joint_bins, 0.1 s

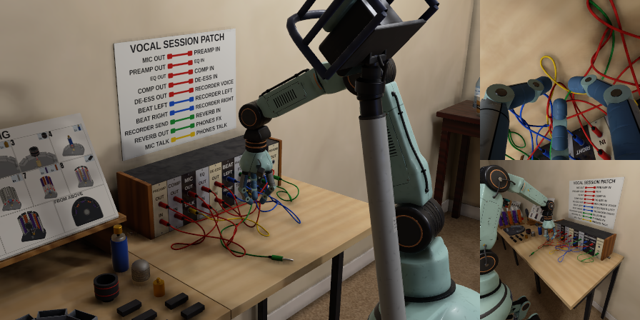R joints -9 5 104 -3 59 -10, 420 65 126, 0 -1 -100, 94 35 0, 23, tips 0 -19 147, 17 10 147, -17 10 147. Torso joints 131. Base. Camera -597 1187 782, 65 -68 -33, -72 -69 0

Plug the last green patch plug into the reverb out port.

119 124 140 125 120 175 41 128 128 128 128 128 128 128 128 128 128 128 128 128
